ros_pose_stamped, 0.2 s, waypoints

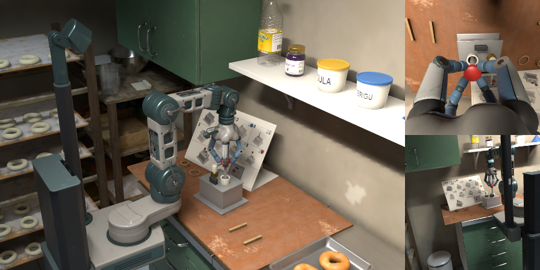R 504 50 211, 0 0 -100, 63 78 0, 34, tips 0 -27 156, 26 0 157, 0 26 156, -26 0 157. Base. Camera -459 -1307 1117, 48 76 -43, 85 -53 0
pose: {position: {x: 0.5039, y: 0.0500, z: 0.2106}, orientation: {x: 0.332, y: 0.943, z: 0.001, w: 0.001}}
gripper: {position: 0.0337}
thumb: {thumb_x: 0.0000, thumb_y: -0.0266, thumb_z: 0.1558}
index: {index_x: 0.0264, index_y: 0.0000, index_z: 0.1565}
middle: {middle_x: 0.0000, middle_y: 0.0261, middle_z: 0.1562}
ring: {ring_x: -0.0262, ring_y: 0.0000, ring_z: 0.1567}
base: {forward: 0.0000, left: 0.0000, turn_left: 0.000}

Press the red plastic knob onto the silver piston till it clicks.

pose: {position: {x: 0.5039, y: 0.0501, z: 0.2050}, orientation: {x: 0.332, y: 0.943, z: 0.000, w: 0.001}}
gripper: {position: 0.0188}
thumb: {thumb_x: 0.0000, thumb_y: -0.0127, thumb_z: 0.1499}
index: {index_x: 0.0026, index_y: 0.0000, index_z: 0.1446}
middle: {middle_x: 0.0000, middle_y: 0.0034, middle_z: 0.1444}
ring: {ring_x: -0.0013, ring_y: 0.0000, ring_z: 0.1438}
base: {forward: 0.0001, left: 0.0000, turn_left: 0.000}
